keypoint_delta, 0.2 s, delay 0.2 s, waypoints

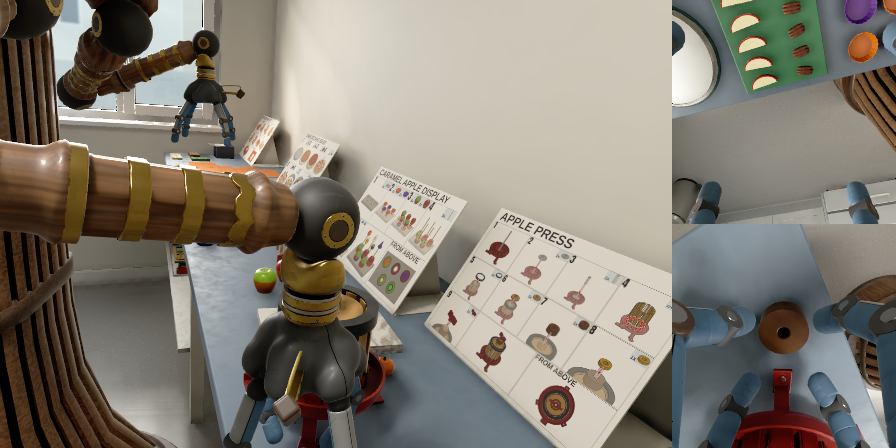R -8 407 444, -1 100 0, -64 -1 77, 72, tips 0 -46 179, 46 0 179, 1 46 179, -45 0 179. L -408 192 1542, 0 100 0, 78 0 -63, 195, tips 0 110 179, 110 0 179, 0 -110 179, -110 0 179. Base. Camera 479, 3 28 96, 100 -9 0

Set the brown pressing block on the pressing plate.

R500548500497500503503500497t500500500i500500500m500500500r500500500 L500500500499500498503501503 B500500500
